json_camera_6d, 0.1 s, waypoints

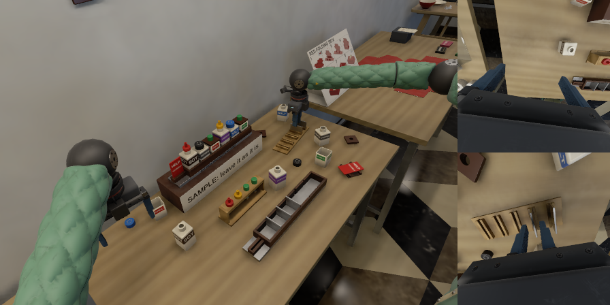R 311 -140 1281, 9 76 64, 59 -56 59, 24. L -242 176 669, 9 76 64, 79 -45 42, 110. Camera 807, -9 -76 -64
{"right": {"position": [0.311, -0.140, 1.281], "rotation": [-0.804, -0.326, 0.498, 0.589, -0.556, 0.586], "gripper": 0.024}, "left": {"position": [-0.242, 0.176, 0.669], "rotation": [-0.604, -0.468, 0.645, 0.792, -0.445, 0.419], "gripper": 0.110}}

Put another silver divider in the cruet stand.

{"right": {"position": [0.313, -0.125, 1.294], "rotation": [-0.803, -0.325, 0.499, 0.589, -0.556, 0.586], "gripper": 0.024}, "left": {"position": [-0.242, 0.177, 0.669], "rotation": [-0.604, -0.468, 0.645, 0.792, -0.445, 0.418], "gripper": 0.110}}
